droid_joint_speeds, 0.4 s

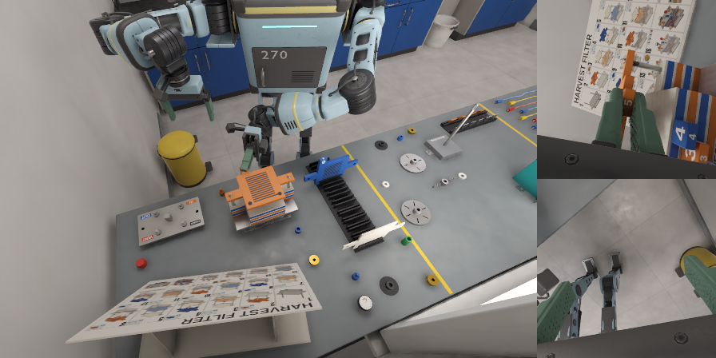R joints 117 61 -82 118 99 -100 58, 419 -290 240, 0 0 -100, 0 -100 0, 110. L joints 100 -5 -113 90 -10 -89 23, 556 -123 159, 98 -17 -6, -6 -2 -100, 9. Torso joints 450. Base. Camera 986 -10 726, -57 -6 -82, -5 100 -4

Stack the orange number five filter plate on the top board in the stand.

[0.00, 0.00, 0.00, 0.00, 0.00, 0.00, 0.00, 0.00, -0.13, -0.05, -0.13, -0.17, -0.10, 0.05, 0.12, 1.00, 0.000, 0.000, 0.000, 0.000]
